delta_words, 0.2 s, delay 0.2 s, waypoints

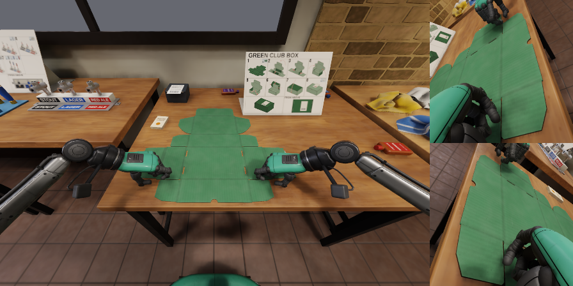R 180 432 249, -11 99 3, -94 -11 31, 17, tips 17 25 107, 17 70 108, 6 43 75, -10 40 66, -21 39 60. L -190 424 248, 10 99 4, -95 11 -30, 17, tips 17 -25 106, 17 -69 108, 6 -44 75, -10 -40 66, -22 -39 60. Base. Head 0 32. Camera 438, 0 70 71, 100 0 0

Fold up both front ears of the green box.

R down 2 cw 1 close 1t500500500i500500500m500500500r500500500l500499500 L down 11 tipaway 0 open 1t501501500i500500500m500500500r500500500l501500500 B500500500 E498501
